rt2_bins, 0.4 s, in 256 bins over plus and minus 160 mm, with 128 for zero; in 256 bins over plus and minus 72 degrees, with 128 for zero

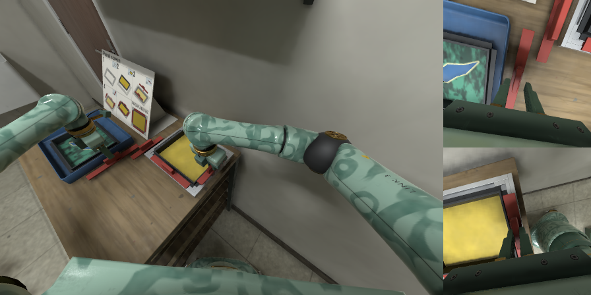R 441 63 62, 12 -9 -99, -55 -84 1, 11. L 462 478 62, 1 0 -100, -56 -83 0, 30. Base. Camera 152 7 523, 63 5 -77, 8 -100 0

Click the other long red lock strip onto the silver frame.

0 128 128 128 128 128 128 255 130 128 108 128 128 127 185 128 128 128
